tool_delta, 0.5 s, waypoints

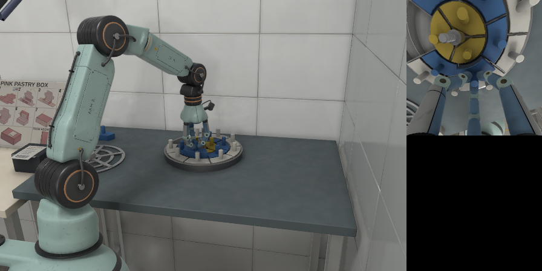R -40 524 1222, 2 100 1, 31 0 -95, 10, tips 0 -13 146, 12 7 147, -10 6 146. Base. Camera 600, -1 37 93, 100 2 0

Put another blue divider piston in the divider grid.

R500500522500500500490t500513493i485489490m513493492 B500500500
